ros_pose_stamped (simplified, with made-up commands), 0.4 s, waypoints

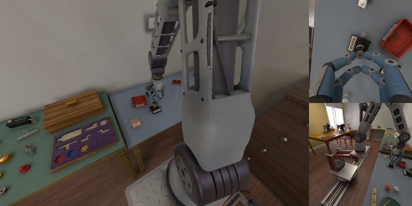R 733 -120 91, 0 0 -100, 93 36 0, 15, tips 18 -16 146, 18 15 146, -18 7 144, -18 -6 143. Base. Head -31 45. Camera 306 149 549, 61 -36 -71, -51 -86 0
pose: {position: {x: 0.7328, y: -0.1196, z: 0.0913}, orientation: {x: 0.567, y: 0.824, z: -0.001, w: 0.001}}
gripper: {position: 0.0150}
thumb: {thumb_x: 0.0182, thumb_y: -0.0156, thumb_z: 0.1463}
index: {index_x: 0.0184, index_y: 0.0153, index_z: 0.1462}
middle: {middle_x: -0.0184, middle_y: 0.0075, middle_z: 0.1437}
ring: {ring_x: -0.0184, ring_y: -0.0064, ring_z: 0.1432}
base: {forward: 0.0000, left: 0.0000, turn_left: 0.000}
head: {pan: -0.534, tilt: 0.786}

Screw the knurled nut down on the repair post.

pose: {position: {x: 0.7228, y: -0.1206, z: 0.0916}, orientation: {x: 0.773, y: 0.635, z: -0.002, w: 0.001}}
gripper: {position: 0.0000}
thumb: {thumb_x: 0.0182, thumb_y: -0.0019, thumb_z: 0.1407}
index: {index_x: 0.0184, index_y: -0.0049, index_z: 0.1381}
middle: {middle_x: -0.0184, middle_y: -0.0043, middle_z: 0.1383}
ring: {ring_x: -0.0184, ring_y: 0.0046, ring_z: 0.1378}
base: {forward: 0.0001, left: 0.0001, turn_left: 0.000}
head: {pan: -0.535, tilt: 0.784}
